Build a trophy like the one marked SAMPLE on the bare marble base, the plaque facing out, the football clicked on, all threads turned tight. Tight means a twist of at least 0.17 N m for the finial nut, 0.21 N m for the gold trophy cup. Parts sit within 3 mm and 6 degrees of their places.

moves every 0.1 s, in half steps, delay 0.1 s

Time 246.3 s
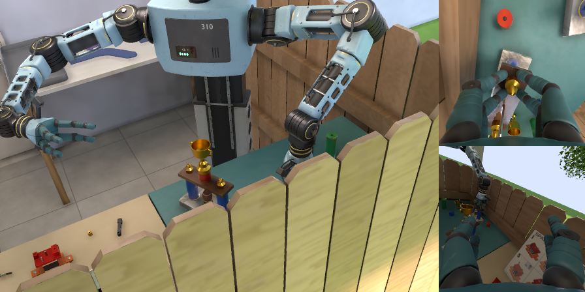C538 R394662468593507463468465412112t519434631i519566631m481566631r481434631e352648564 L539721474500600500425500566013t519515631i519486631m481485631r481514631e582618515

L500502502498356500500
L500502502500356500500
L500502502500362500500
L502502502500400500500
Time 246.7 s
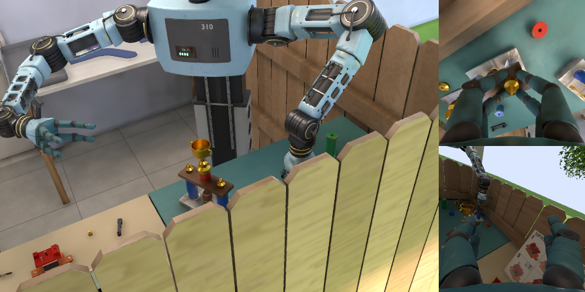C538 R394662468593507463468465412112t519434631i519566631m481566631r481434631e352648564 L539721474500600500400500491013t519515631i519485631m481485631r481514631e581618515

L502502502500444500500
hold
L500502502
hold
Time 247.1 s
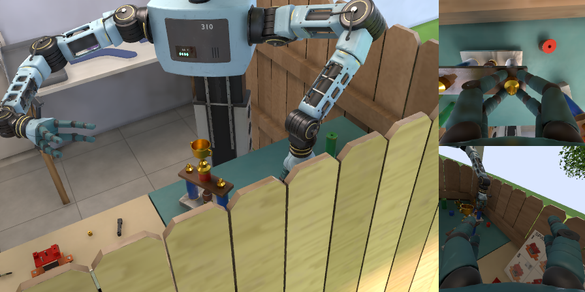C538 R394662468593507463468465412112t519434631i519566631m481566631r481434631e352648564 L539721474500600500409500458013t519515631i519485631m481485631r481514631e581617515

hold
Lt500495500i500505500m500505500r500495500
hold
Lt500495500i500505500m500505500r500495500
Lt500495500i500505500m500505500r500495500
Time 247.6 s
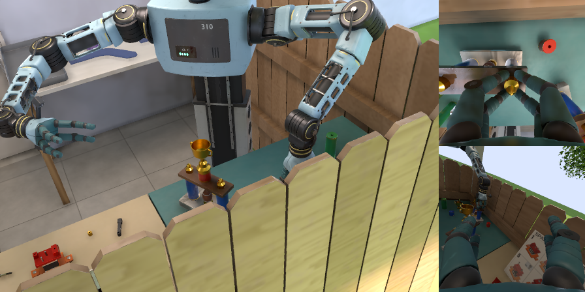C538 R394662468593507463468465412112t519434631i519566631m481566631r481434631e352648564 L539721474500600500409500458005t519511631i519489631m481489631r481511631e581617515

Lt500495500i500505500m500505500r500495500
Lt500495500i500505500m500505500r500495500
Lt500490494i500517491m500517491r500484491
Lt500477485i500534475m500535475r500466475
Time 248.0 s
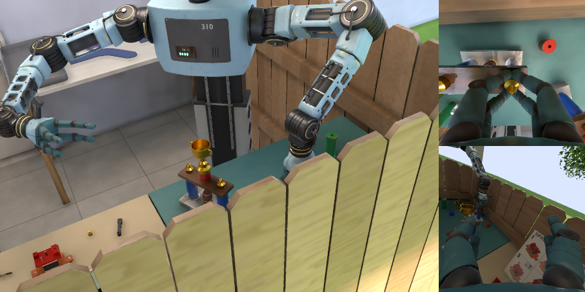C538 R394662468593507463468465412112t519434631i519566631m481566631r481434631e352648564 L539720474500600500409500458000t519506631i519493632m481493632r481506631e581617515

Lt500469477i500543460m500544460r500457460
Lm500542461r500458462
L500500502498524500500t500475484i500537470m500537470r500463470
L502500502500564500500t500479487i500533476m500533476r500468476
L502502500500602500500
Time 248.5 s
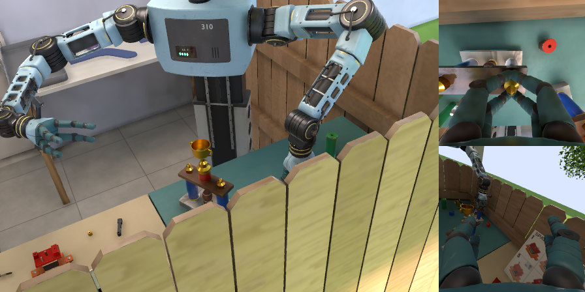C538 R394662468593507463468465412112t519434631i519566631m481566631r481434631e352648564 L539721474500600500408500461000t519504629i519495631m481495630r481504630e581617515

L500502500500626500500t499477485i500535473m500535473r500466473
L500502500500634500500t499475483i500538468m500538468r500462469
L500500500500638500500t499472480i500541463m500541463r500460464
L502500500500638500500t500471479i500542461m500542461r500459462
